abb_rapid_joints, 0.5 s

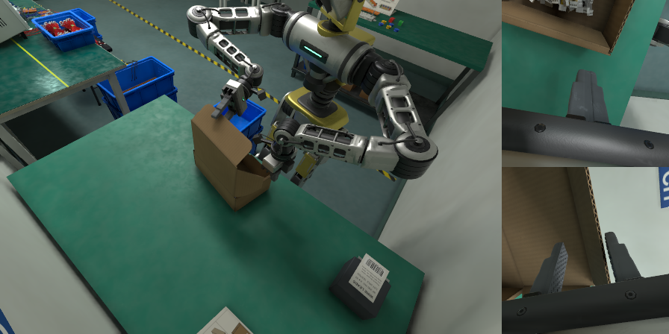R joints 89 33 -107 131 2 -78 15, 473 -24 275, 91 31 -28, 29 0 96, 45. L joints 89 48 -103 115 84 -78 -18, 389 179 133, 0 0 -100, -100 -8 0, 0. Torso joints 438. Base. Camera 791 448 787, -44 -42 -79, -77 63 9
T_ROB_R: MoveAbsJ [89.0,32.8,-107.3,130.6,1.5,-77.7,15.4], vmax, fine, tool0;
T_ROB_R: g_MoveTo 45.1;
T_ROB_L: MoveAbsJ [89.0,48.1,-102.8,114.8,83.6,-78.1,-17.6], vmax, fine, tool0;
T_ROB_L: g_MoveTo 0.0;
Set_torso [437.7];
Set_base [0.0,0.0,0.0];

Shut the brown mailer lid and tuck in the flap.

T_ROB_R: MoveAbsJ [90.7,40.6,-79.9,129.2,56.2,-80.5,3.2], vmax, fine, tool0;
T_ROB_L: MoveAbsJ [92.5,55.3,-98.8,114.2,88.3,-83.4,-10.3], vmax, fine, tool0;
T_ROB_L: g_MoveTo 0.3;
Set_torso [439.6];
Set_base [-0.1,0.0,0.0];
